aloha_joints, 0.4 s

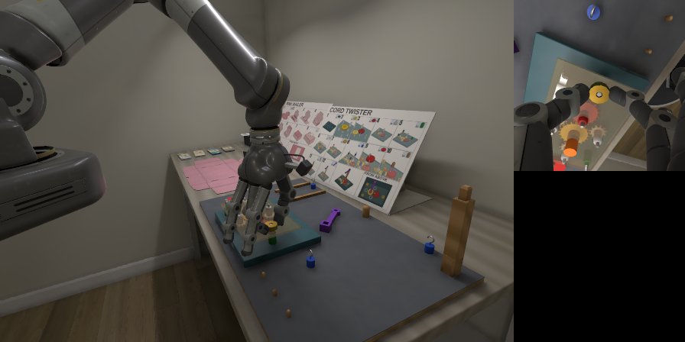R joints -9 50 -60 126 52 54 84, 371 -287 87, 0 0 -100, -97 26 0, 22, tips 0 -24 175, 30 97 175, 0 21 177, -30 94 176. Torso joints 805. Base. Camera -63 -547 374, 79 52 -32, 53 -85 -8
[-0.150, 0.871, -1.044, 2.204, 0.907, 0.936, 1.463, 0.15, 0.000, -0.024, 0.175, 0.030, 0.097, 0.175, 0.000, 0.021, 0.177, -0.030, 0.094, 0.176, 0.805, 0.000, 0.000, 0.000]

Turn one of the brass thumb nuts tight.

[-0.229, 0.998, -1.159, 2.202, 0.964, 1.102, 2.041, 0.05, 0.000, -0.022, 0.174, 0.030, 0.096, 0.176, 0.000, 0.018, 0.176, -0.030, 0.094, 0.176, 0.805, 0.000, 0.000, 0.001]
